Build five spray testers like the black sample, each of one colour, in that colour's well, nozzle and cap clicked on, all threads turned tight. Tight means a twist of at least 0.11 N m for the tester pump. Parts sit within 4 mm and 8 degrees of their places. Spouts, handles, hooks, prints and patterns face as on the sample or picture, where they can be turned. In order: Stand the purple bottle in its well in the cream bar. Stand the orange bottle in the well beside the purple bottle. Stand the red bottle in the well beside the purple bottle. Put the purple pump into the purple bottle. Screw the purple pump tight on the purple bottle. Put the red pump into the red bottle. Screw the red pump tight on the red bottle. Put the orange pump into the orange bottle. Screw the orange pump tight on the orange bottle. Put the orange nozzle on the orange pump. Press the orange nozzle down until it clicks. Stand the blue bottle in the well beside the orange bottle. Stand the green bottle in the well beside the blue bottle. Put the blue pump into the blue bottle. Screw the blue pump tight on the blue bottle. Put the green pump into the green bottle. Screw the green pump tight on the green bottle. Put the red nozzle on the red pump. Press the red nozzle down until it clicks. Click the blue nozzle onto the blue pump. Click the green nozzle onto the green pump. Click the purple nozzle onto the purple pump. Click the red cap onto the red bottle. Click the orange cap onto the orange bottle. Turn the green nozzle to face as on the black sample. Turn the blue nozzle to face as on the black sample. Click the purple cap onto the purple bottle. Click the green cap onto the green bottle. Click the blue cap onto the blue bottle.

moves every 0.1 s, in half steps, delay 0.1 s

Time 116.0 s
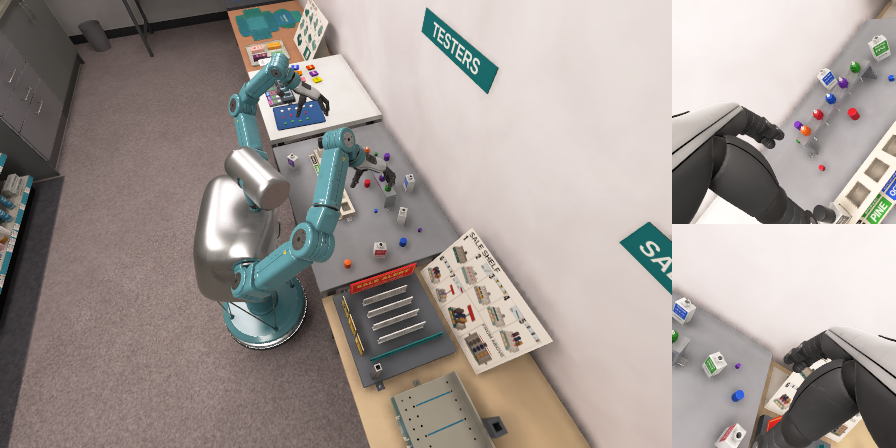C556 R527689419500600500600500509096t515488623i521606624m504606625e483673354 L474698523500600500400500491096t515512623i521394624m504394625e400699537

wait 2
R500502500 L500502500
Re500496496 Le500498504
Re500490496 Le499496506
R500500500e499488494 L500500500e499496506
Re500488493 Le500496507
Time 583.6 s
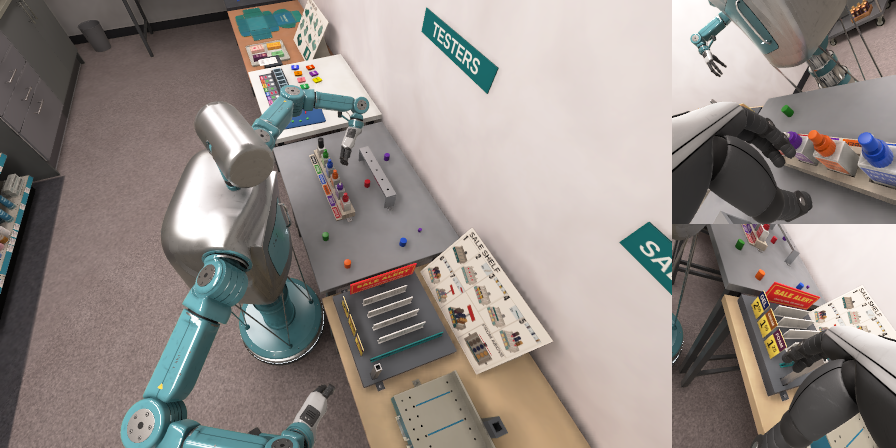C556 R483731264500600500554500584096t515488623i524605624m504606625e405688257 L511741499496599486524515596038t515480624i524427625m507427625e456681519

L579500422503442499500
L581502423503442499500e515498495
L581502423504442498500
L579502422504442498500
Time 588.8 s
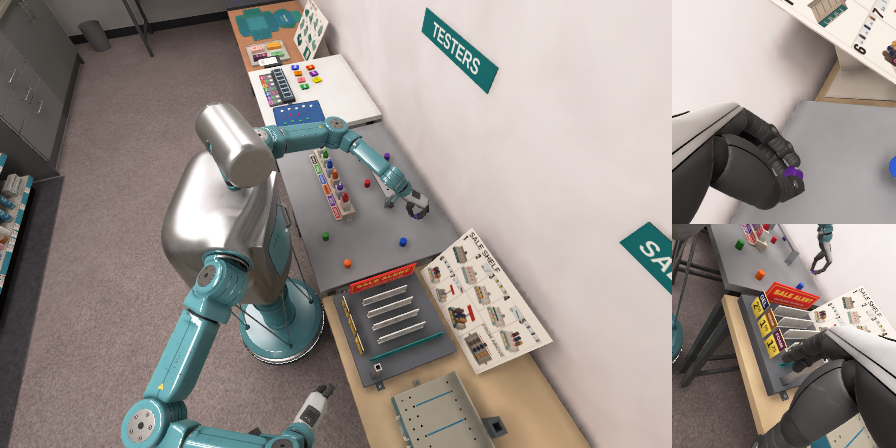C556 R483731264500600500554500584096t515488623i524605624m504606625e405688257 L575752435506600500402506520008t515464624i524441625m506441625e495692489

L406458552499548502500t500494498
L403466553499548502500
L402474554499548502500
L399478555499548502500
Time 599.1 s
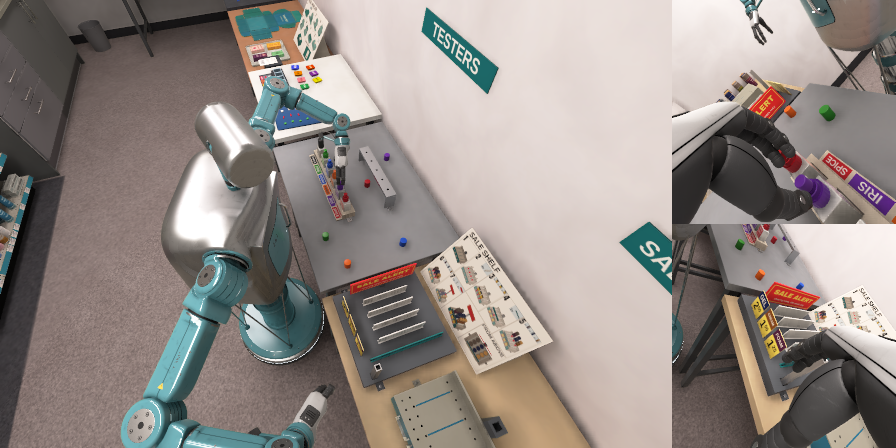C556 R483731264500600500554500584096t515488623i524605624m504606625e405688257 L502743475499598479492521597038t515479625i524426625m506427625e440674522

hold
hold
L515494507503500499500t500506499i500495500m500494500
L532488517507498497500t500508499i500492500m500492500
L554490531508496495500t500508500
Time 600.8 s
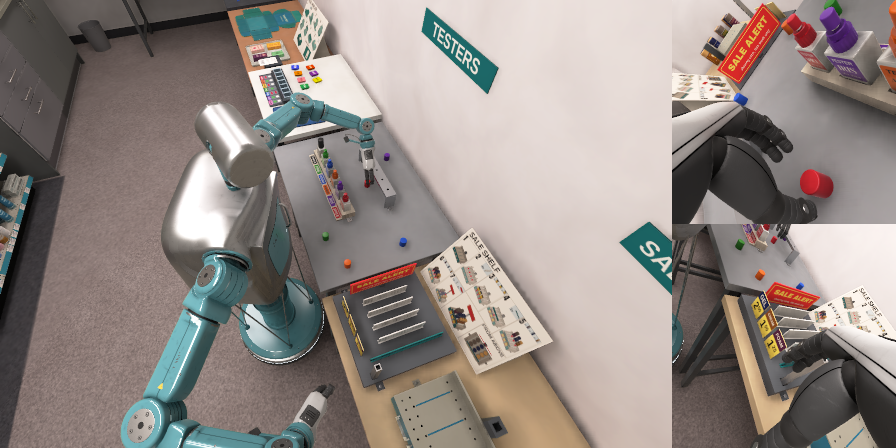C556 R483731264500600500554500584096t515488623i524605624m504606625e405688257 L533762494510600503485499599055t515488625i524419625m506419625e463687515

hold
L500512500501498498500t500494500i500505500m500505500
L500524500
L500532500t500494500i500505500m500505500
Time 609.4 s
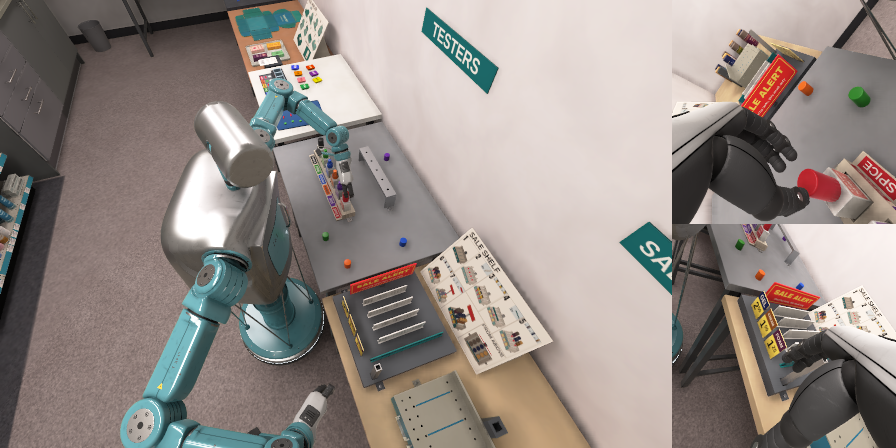C556 R483731264500600500554500584096t515488623i524605624m504606625e405688257 L509740455512599501474502597033t514478624i524429625m505430625e445676522

L556478415500468504500t501508500i500492500e590524476
L557490406497466505500e603524463
L553496401498466503500t500501500e605526453
L542502396498464503500e603532442
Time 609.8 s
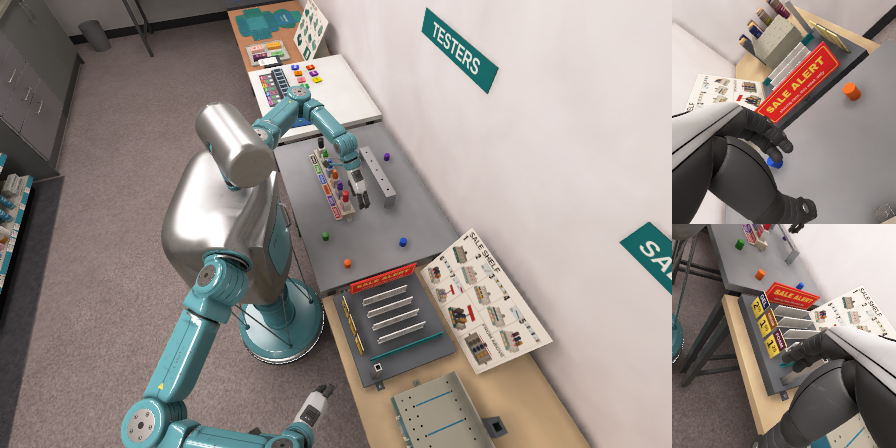C556 R483731264500600500554500584096t515488623i524605624m504606625e405688257 L521735437508600503452501588054t515488624i524419625m506419625e462681517

L529506393498464503500e598532434
L509512392495466504500
L486518394495466504500
L463528401496466502500
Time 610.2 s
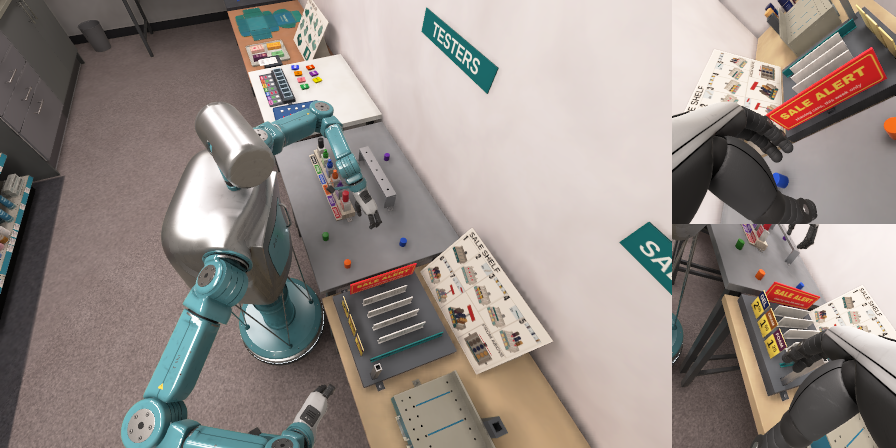C556 R483731264500600500554500584096t515488623i524605624m504606625e405688257 L525737414504600503432501573054t515488624i524419625m506419625e484687503

L449536412496466502500
L441550425496466502500
L441562437496466502500
L452568453496470502500
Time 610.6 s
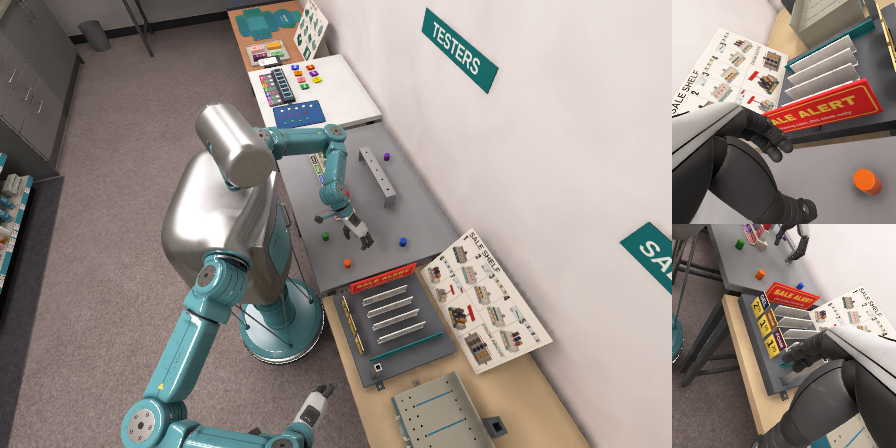C556 R483731264500600500554500584096t515488623i524605624m504606625e405688257 L514746396502600502416500554054t515488624i524419625m506419625e494700485

L467570470496474502500e490556451
L482560484497480501500
L493544493499486502500
L498524499
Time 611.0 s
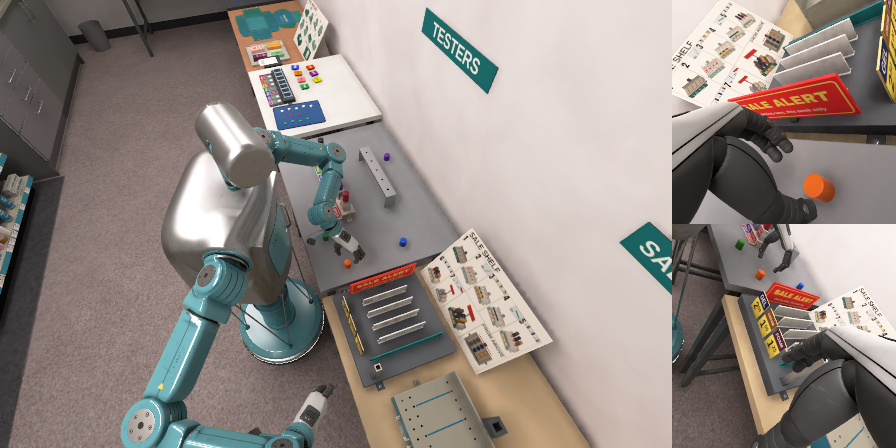C556 R483731264500600500554500584096t515488623i524605624m504606625e405688257 L508758390501600500408501540054t515488624i524419625m506419625e493713474

L500508500500498500500
hold
hold
L500512500t500497500i500503500m500503500
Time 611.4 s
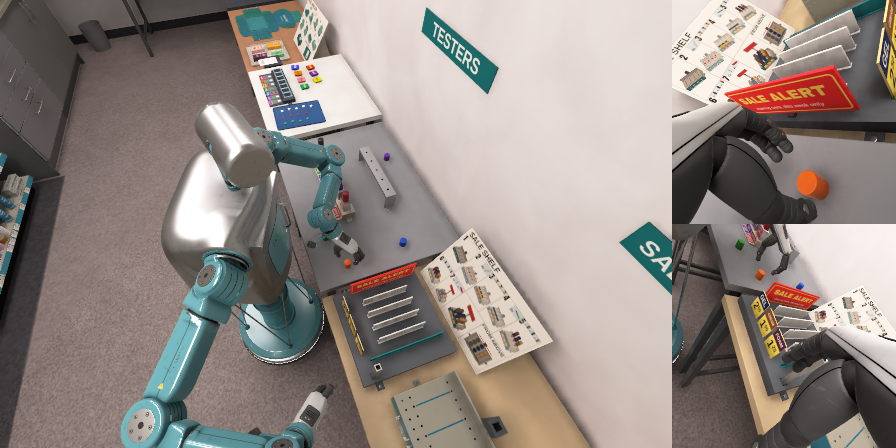C556 R483731264500600500554500584096t515488623i524605624m504606625e405688257 L508761390500600500407500536054t515488624i524419625m506419625e492715473

L502524501t500494500i500505500m500505500
L502532501i500505500
L500532500t500495500i500505500m500505500
L500530500t500496500i500505500m500505500
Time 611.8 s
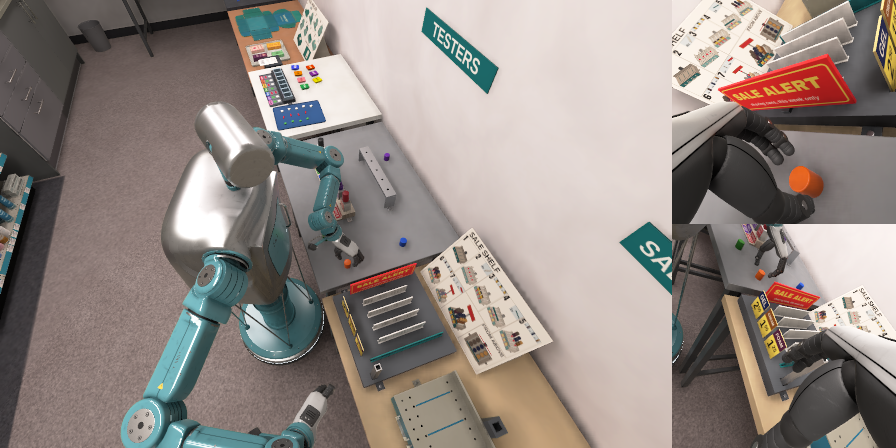C556 R483731264500600500554500584096t515488623i524605624m504606625e405688257 L508766390500600500407500536045t515483624i524424625m506423625e491716473

L498524499t500496500i500505500m500505500
L500516500t500496500i500505500m500505500
L500510500t500496500i500505500m500505500
L500506500t500496500i500504500m500505500
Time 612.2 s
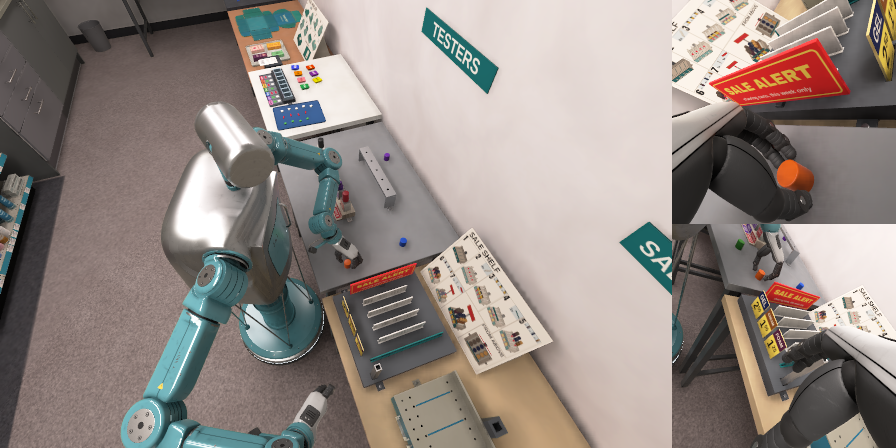C556 R483731264500600500554500584096t515488623i524605624m504606625e405688257 L508771390500600500407500537034t515479624i524430625m506429625e489719473

Lt500496500i500504500m500505500
Lt500496500i500505500m500505500
Lt500495500m501505500
Lt500495500i500505500m501505500
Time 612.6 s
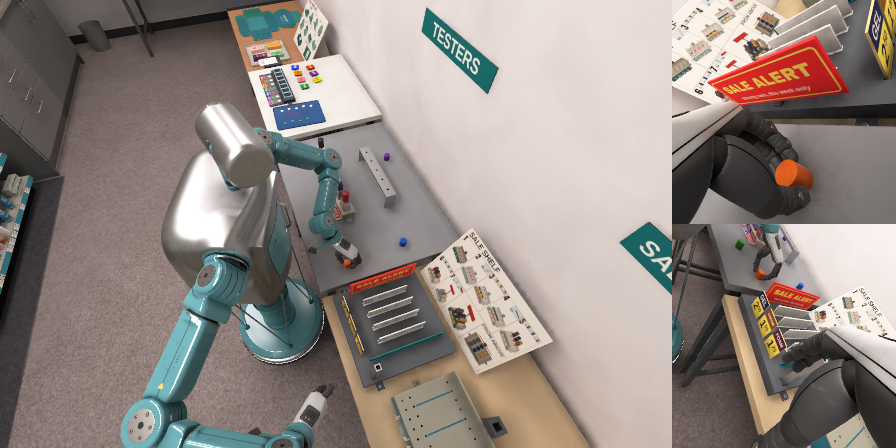C556 R483731264500600500554500584096t515488623i524605624m504606625e405688257 L508771390500600500407500537024t516474625i524435625m506435626e489719473

Lt499500500i500503500m500501500
Lt500492498i499503499m499504498
Lt501484495i499506497m499507496
Lt502477493i498508497m500510496
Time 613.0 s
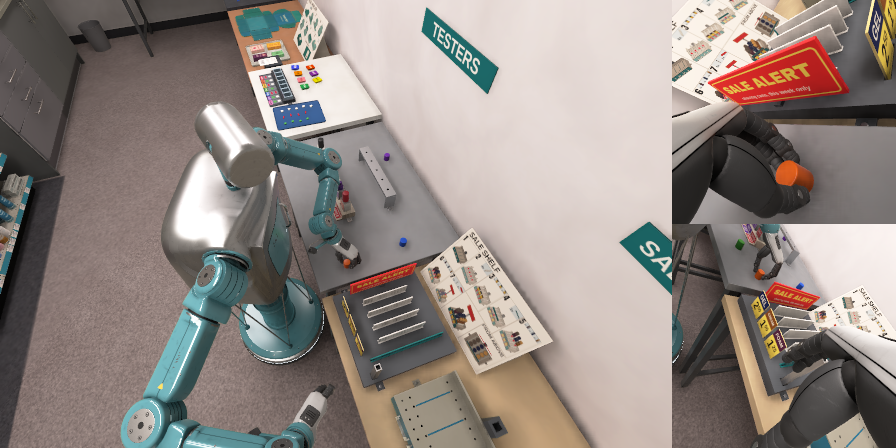C556 R483731264500600500554500584096t515488623i524605624m504606625e405688257 L508771390500600500407500537022t515473625i524437625m506437625e489719473

Lt502479493i499509497m500509496
L500496500i498510497m500510496
L501480503e511486502
L504458505
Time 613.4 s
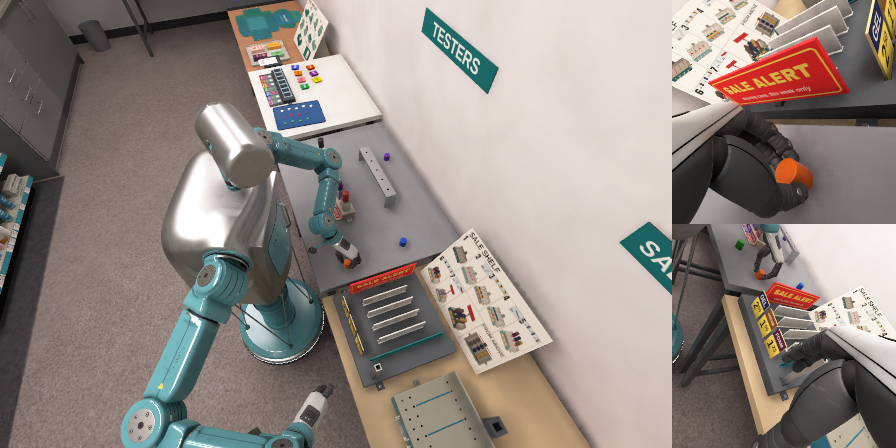C556 R483731264500600500554500584096t515488623i524605624m504606625e405688257 L508771390500600500407500537019t516471624i524437625m506437625e489719473

L509436513
L517422525
L532420544
L542426557e505438560
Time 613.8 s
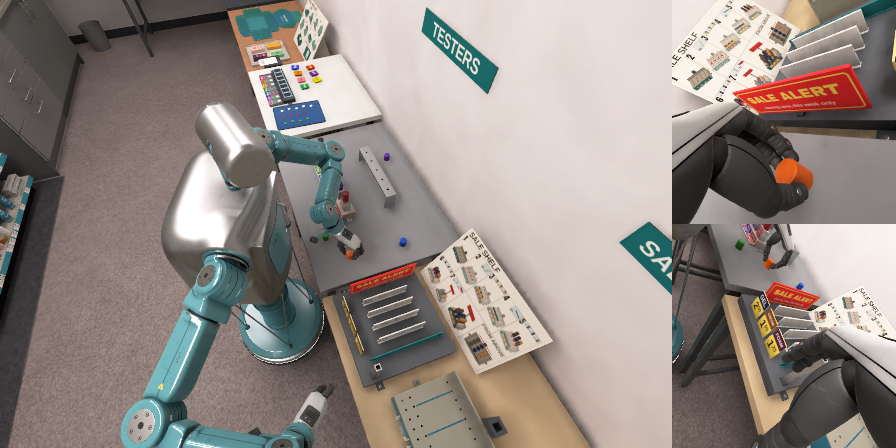C556 R483731264500600500554500584096t515488623i524605624m504606625e405688257 L511757394500600500407500537019t516471624i524437625m506437625e492713476

L548436570
L553444578
L554454583
L555462586
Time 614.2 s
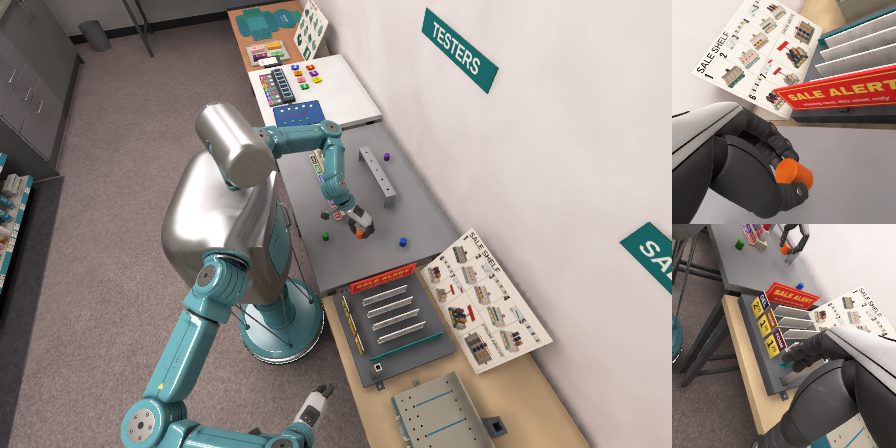C556 R483731264500600500554500584096t515488623i524605624m504606625e405688257 L521743409500600500407500537019t516471624i524437625m506437625e491700490

L551468591
L548472594499500497500
L542476599e442456558
L532478603
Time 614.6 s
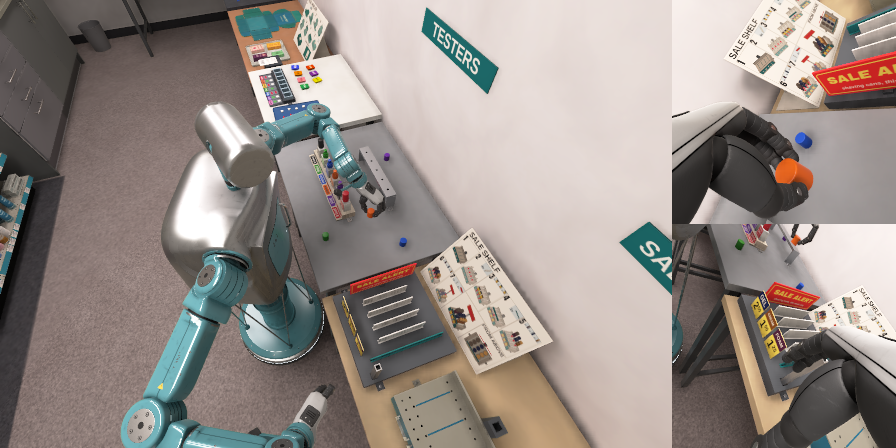C556 R483731264500600500554500584096t515488623i524605624m504606625e405688257 L531737426501600500407501537019t516471624i524437625m506437625e480691504

L517482605
L501486607
L481490606
L465492601
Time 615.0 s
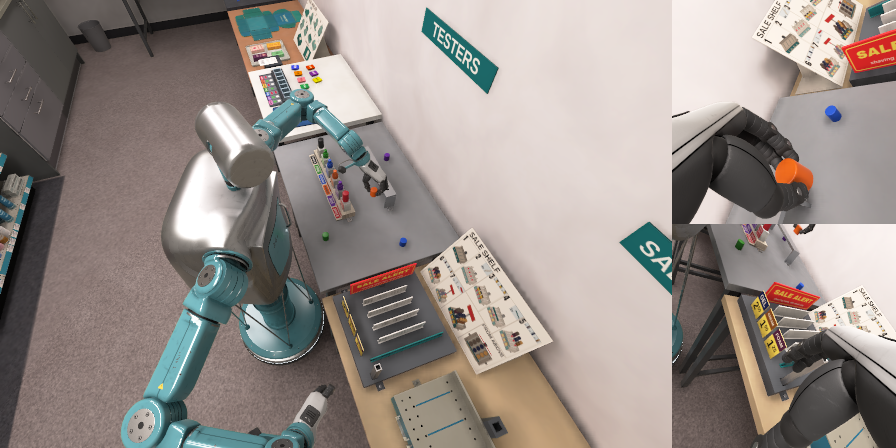C556 R483731264500600500554500584096t515488623i524605624m504606625e405688257 L534733452501600499407501537019t516471624i524437625m506437625e465683515

L449494593
L436498587
L424502580
L417504573
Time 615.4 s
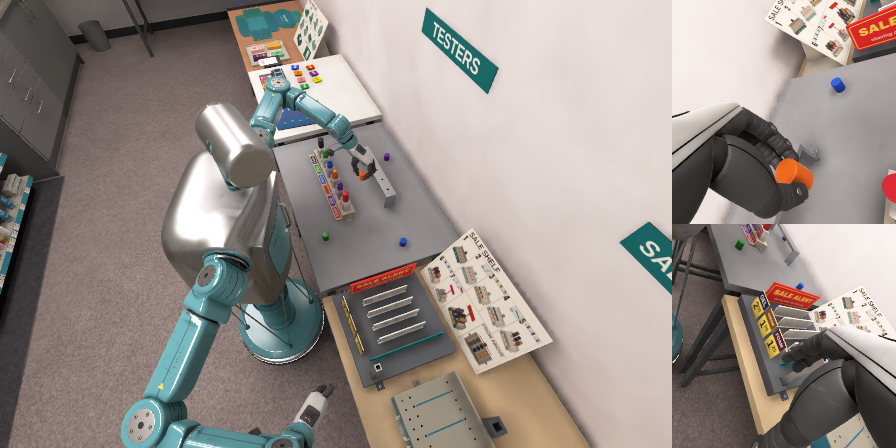C556 R483731264500600500554500584096t515488623i524605624m504606625e405688257 L525732469502600499407502537019t516471624i524437625m506437625e444674522

L415508567e388454494
L414512562
L422518553
L435526544
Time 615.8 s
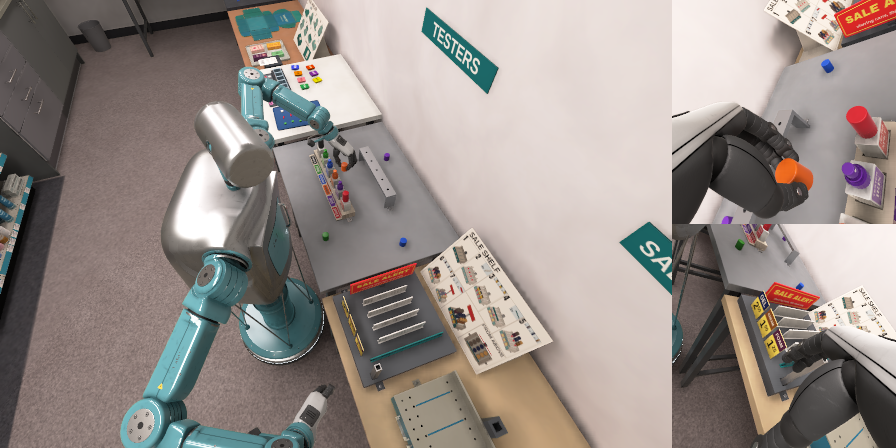C556 R483731264500600500554500584096t515488623i524605624m504606625e405688257 L504734485502600499407502536019t516471624i524437625m506437625e420664521

L459532528
L482534514
L495522504
hold
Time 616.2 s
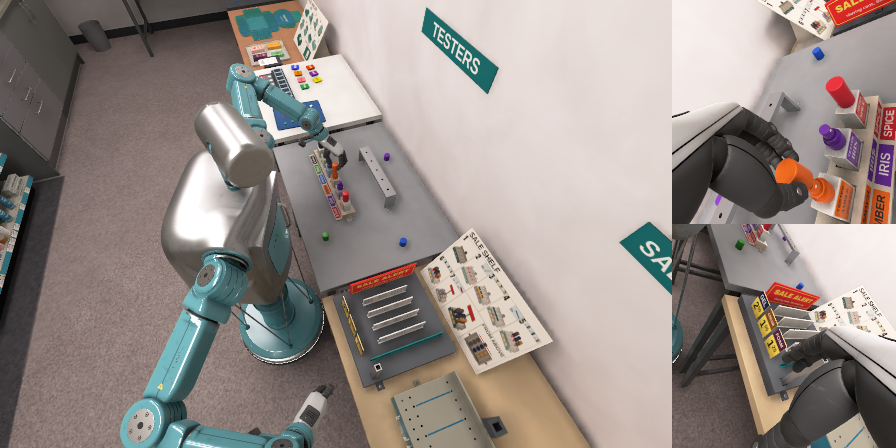C556 R483731264500600500554500584096t515488623i524605624m504606625e405688257 L497740491501600499407502537019t516471624i524437625m506437625e412660518

hold
hold
L500502500498500499500t502477492i498513496m499512495
L499506502t503471489i498516494m499515493
L499514502t503470488
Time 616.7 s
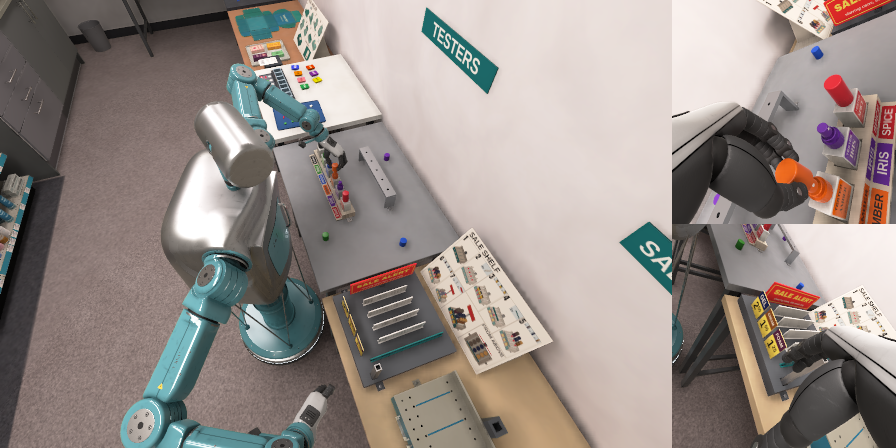C556 R483731264500600500554500584096t515488623i524605624m504606625e405688257 L497741490502600499407502537019t516471624i524437625m506437625e413660518

L500520500
L500524500
L500522500
L500518500
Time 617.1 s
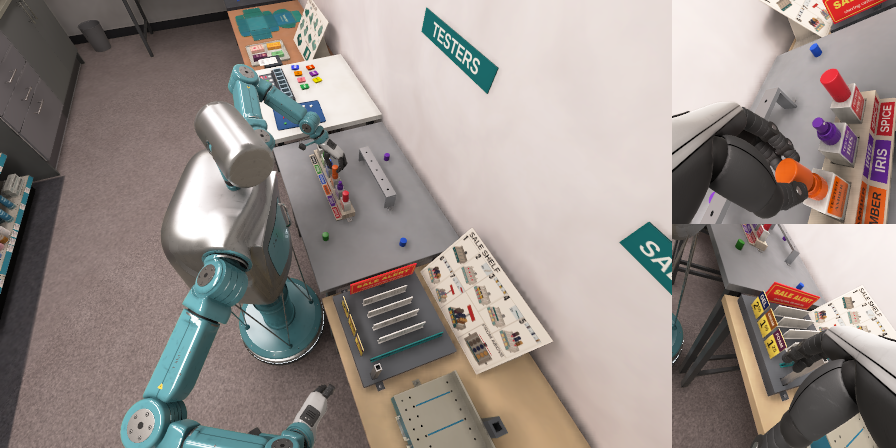C556 R483731264500600500554500584096t515488623i524605624m504606625e405688257 L496745491502600499407502537018t516471624i525438625m506438625e414661519

L500516500
L500518500
L500518500
L500520500
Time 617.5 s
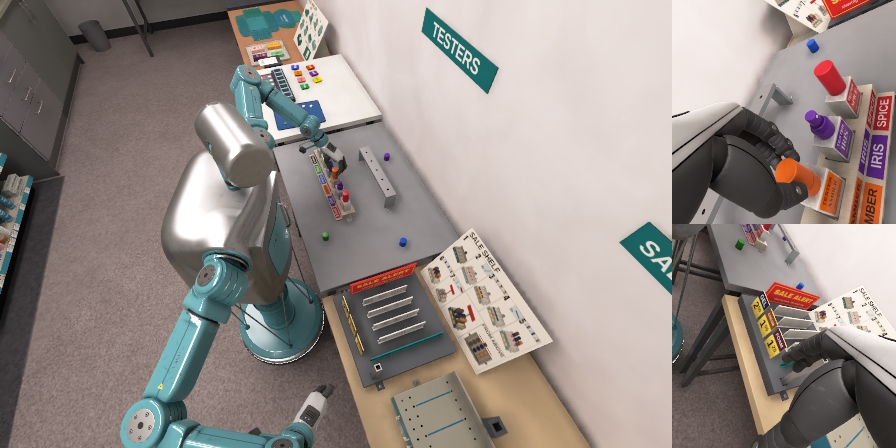C556 R483731264500600500554500584096t515488623i524605624m504606625e405688257 L497748491502600499407502536018t516471624i525438625m506438625e416662520

L500528500
L499532502
L496536502
hold
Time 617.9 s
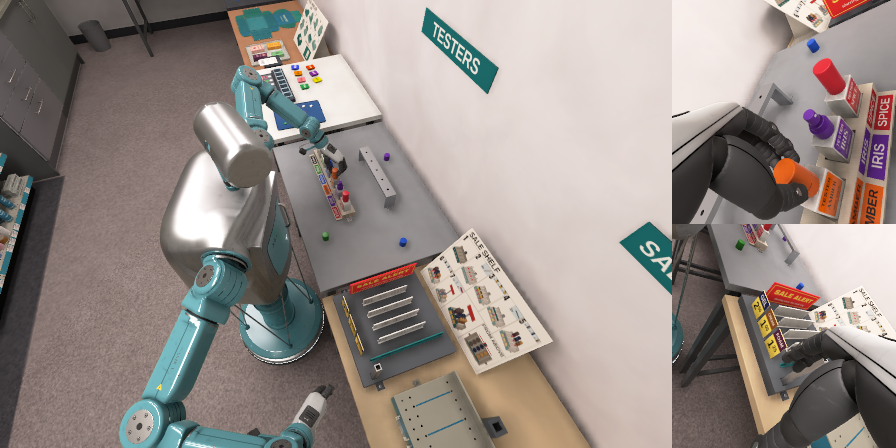C556 R483731264500600500554500584096t515488623i524605624m504606625e405688257 L497749490503600499407503536018t515472624i524439624m506439624e417662520

L498530503
L498524503
L498514503
L498506503
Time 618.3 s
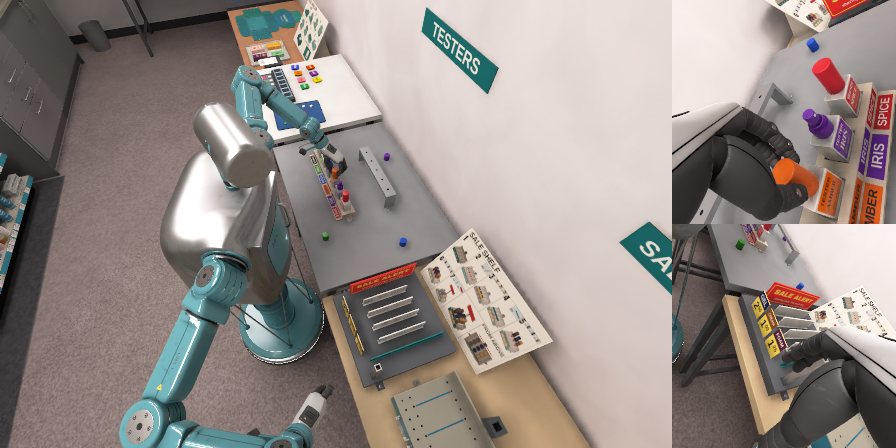C556 R483731264500600500554500584096t515488623i524605624m504606625e405688257 L497749490503600499407503536018t515472624i524439624m506439624e417662520

L499502502
L499502502500500500500
Le496508500
hold
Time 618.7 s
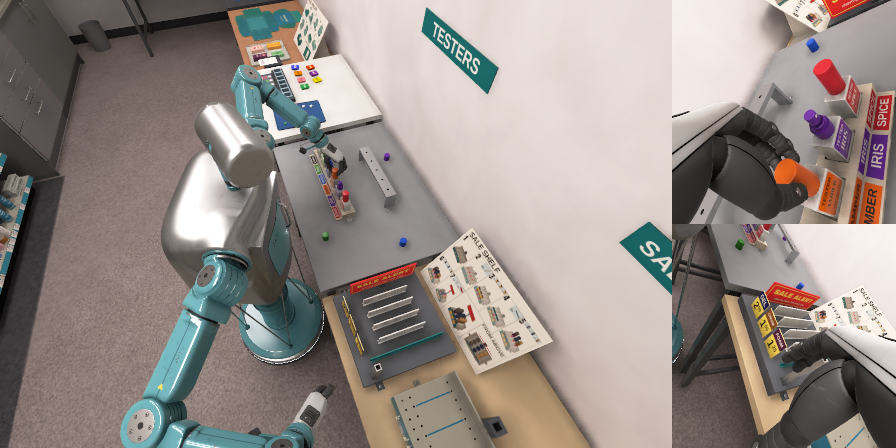C556 R483731264500600500554500584096t515488623i524605624m504606625e405688257 L497749491502600499407502536018t515472624i525438624m506439624e417662520

hold
Lt502476492i497511497m500511496
L500502500t501492498i499504499m500504499
L500500500t500501500i500499500m500499500
L500496500t500501500
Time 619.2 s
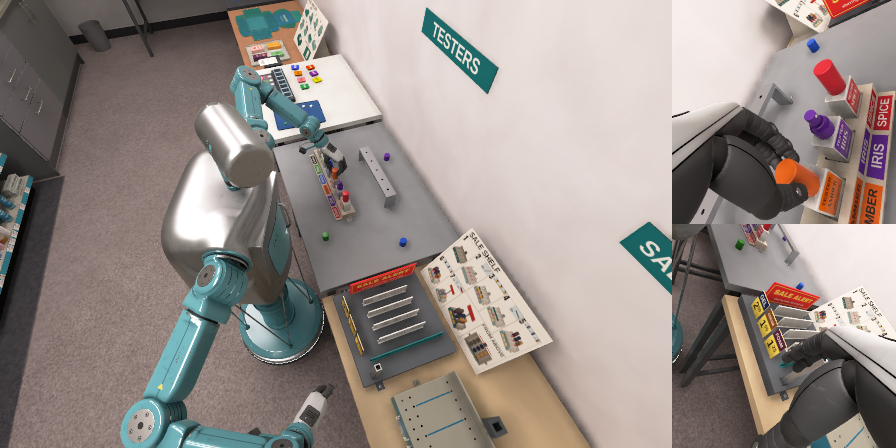C556 R483731264500600500554500584096t515488623i524605624m504606625e405688257 L497748491502600499407502536019t515472624i524438625m506438625e416663519

L499484502t500501500i500498500m500498500
L498466503t500502500i500498500m500498500
L496448514t500505500i500494500m500494500
L492436528502500501500t500507500i500492500m500491500
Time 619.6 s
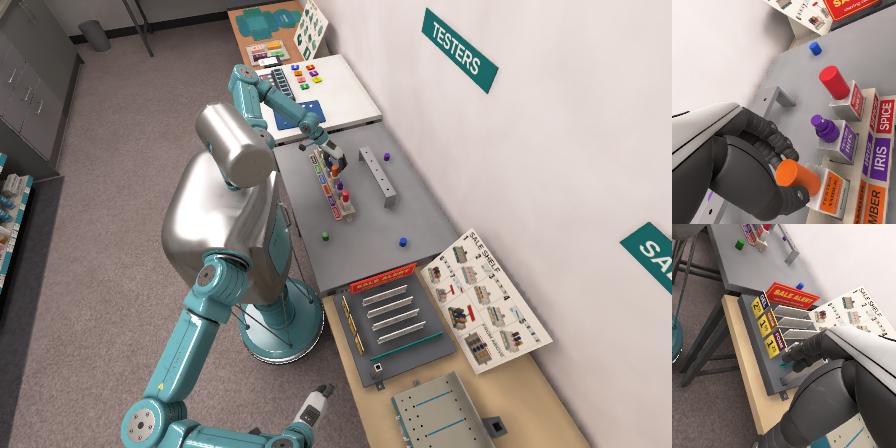C556 R483731264500600500554500584096t515488623i524605624m504606625e405688257 L496744491502600499407502536025t515475624i525435625m506435625e414661519

L482448555t500505500e451492481
L472466579499500502500t500502500i499496500e448510481
L466486592499500502500e457520485
L468498593m501500500
